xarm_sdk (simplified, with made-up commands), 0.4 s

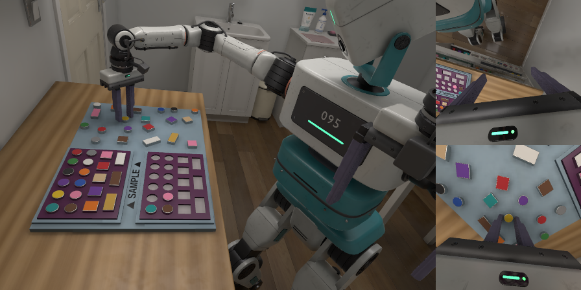R 416 -548 33, 0 0 -100, 95 30 0, 34. L 320 220 264, 0 0 -100, 0 100 0, 128. Base. Camera 690 287 562, -53 -62 -58, -82 55 15
right.set_servo_cartesian([416.4, -548.4, 33.1, -179.9, 0.1, 107.6])
right.set_gripper_position(224)
left.set_servo_cartesian([320.1, 219.7, 264.1, -180.0, 0.0, -180.0])
left.set_gripper_position(850)
base.move(0.0, 0.0, 0.0)

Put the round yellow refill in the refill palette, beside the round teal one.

right.set_servo_cartesian([416.5, -548.3, 32.1, -179.8, 0.1, 107.7])
right.set_gripper_position(111)
left.set_servo_cartesian([320.5, 219.9, 263.9, -180.0, 0.0, -180.0])
